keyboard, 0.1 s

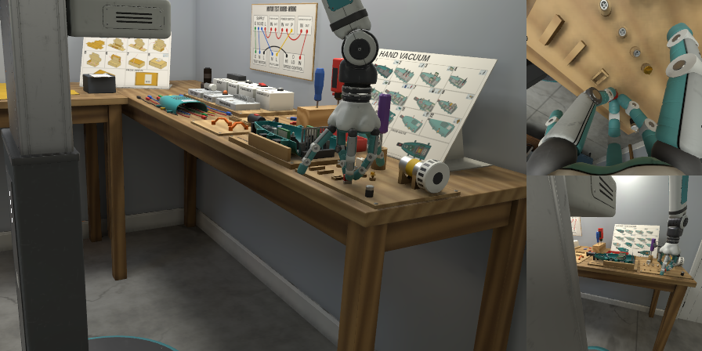R 193 294 1104, 0 100 0, 42 0 -91, 7, tips 0 -9 148, 101 -33 138, 7 10 148, -7 10 148, -97 -32 141. Base. Camera 1179, 1 27 96, 100 -4 0

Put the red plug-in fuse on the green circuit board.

> x4 index 3 -1 -2 little -2 -1 -2
